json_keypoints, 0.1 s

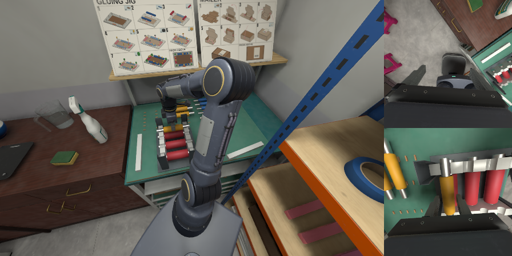R 354 -412 116, 1 0 -100, -70 71 -1, 41. L 458 146 391, 0 0 -100, 0 -100 0, 110. Base. Head -58 49. Camera 14 -67 638, 35 -56 -75, -85 -53 0
{"right": {"points": [353.0, -411.9, 236.0, 375.1, -433.8, 116.2, 332.3, -390.4, 115.8]}, "left": {"points": [458.2, 145.4, 511.5, 458.0, 80.5, 391.4, 458.0, 210.5, 391.6]}, "base": [0.0, 0.0, 0.000], "head": [-1.011, 0.854]}

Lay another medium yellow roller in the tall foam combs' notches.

{"right": {"points": [358.9, -422.2, 252.3, 382.8, -445.8, 132.5, 336.4, -398.8, 132.1]}, "left": {"points": [458.1, 145.5, 511.5, 458.0, 80.6, 391.5, 458.0, 210.6, 391.5]}, "base": [0.0, 0.1, 0.000], "head": [-1.008, 0.852]}
